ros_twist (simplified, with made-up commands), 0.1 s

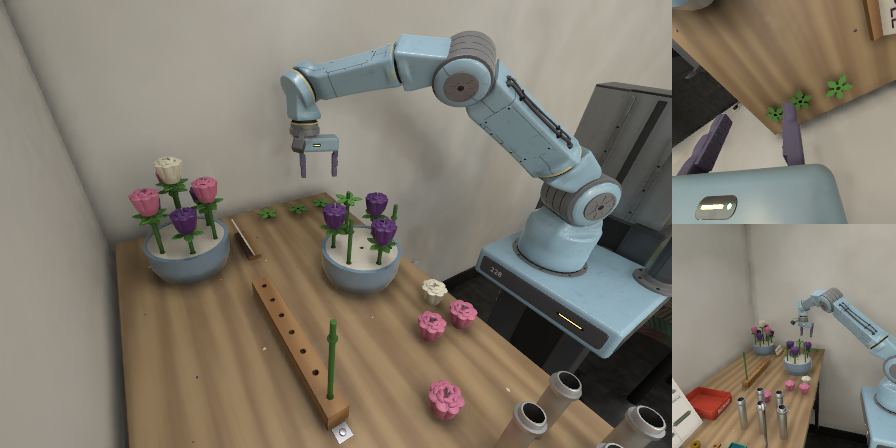R 541 -396 158, 4 11 -99, 93 -38 -1, 63. Base. Camera 870 260 482, -45 -71 -54, -85 52 3

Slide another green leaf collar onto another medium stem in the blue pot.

twist: {linear: {x: 0.014, y: -0.084, z: -0.076}, angular: {x: -0.08, y: 0.04, z: 1.14}}
gripper: {position: 0.063}
cmd_vel: {linear: {x: 0.000, y: 0.000}, angular: {z: 0.00}}
